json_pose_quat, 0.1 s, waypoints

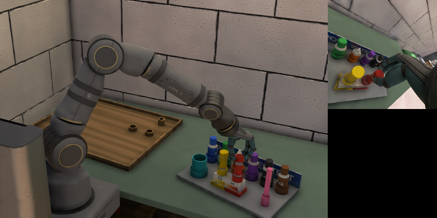R 378 -386 998, 2 1 -100, 66 -75 1, 20, tips 14 23 104, 20 56 105, 6 56 105. Base. Camera -744 -634 1692, 82 36 -44, 41 -91 2
{"arm": {"position": [0.378, -0.386, 0.998], "rotation": [0.001, 0.936, 0.351, 0.012], "gripper": 0.020, "thumb": [0.014, 0.023, 0.104], "index": [0.020, 0.056, 0.105], "middle": [0.006, 0.056, 0.105]}, "base": [0.000, 0.000, 0.000]}

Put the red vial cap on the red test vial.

{"arm": {"position": [0.378, -0.387, 0.993], "gripper": 0.006, "thumb": [0.013, 0.034, 0.101], "index": [0.019, 0.050, 0.103], "middle": [0.005, 0.051, 0.104]}}
